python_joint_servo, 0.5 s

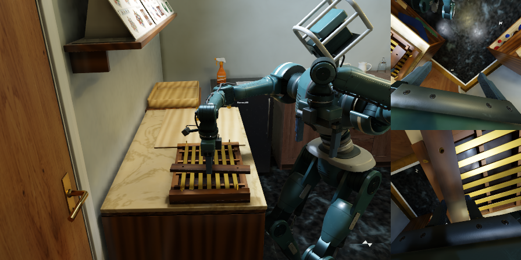R joints 87 11 -81 62 83 -96 -94, 562 -49 117, -1 0 -100, -58 -81 0, 43. L joints 122 57 -94 102 -68 108 -132, 411 281 300, -1 0 -100, 0 100 0, 110. Torso joints 376. Base. Camera 1077 848 708, -42 -82 -39, -88 48 -4
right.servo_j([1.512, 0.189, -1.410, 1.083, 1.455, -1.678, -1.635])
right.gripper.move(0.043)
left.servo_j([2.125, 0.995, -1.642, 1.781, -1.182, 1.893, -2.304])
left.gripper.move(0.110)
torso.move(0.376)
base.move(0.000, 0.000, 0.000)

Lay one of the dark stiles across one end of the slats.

right.servo_j([1.495, 0.012, -1.422, 0.802, 1.417, -1.619, -1.836])
right.gripper.move(0.033)
left.servo_j([2.124, 0.997, -1.642, 1.782, -1.181, 1.893, -2.305])
